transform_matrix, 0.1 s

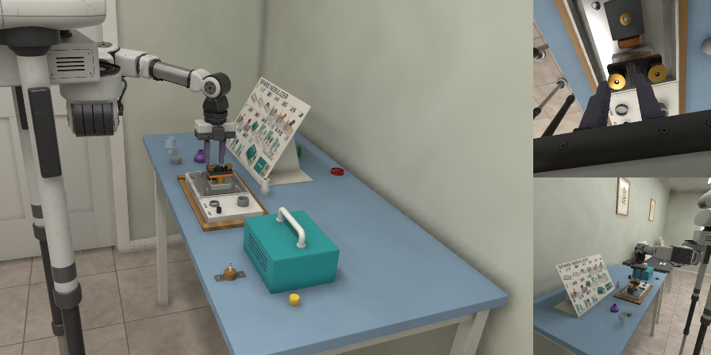R 585 62 962, 0 1 -100, 98 -19 0, 32. Base. Camera 13 -1093 1490, 50 76 -41, 85 -52 7
matrix: 0.188 0.982 0.000 0.585 0.982 -0.188 0.005 0.062 0.005 -0.001 -1.000 0.962; gripper: 0.032
base: 0.000 0.000 0.000

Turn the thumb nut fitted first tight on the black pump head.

matrix: -0.279 0.960 -0.002 0.594 0.960 0.279 0.004 0.060 0.004 -0.001 -1.000 0.962
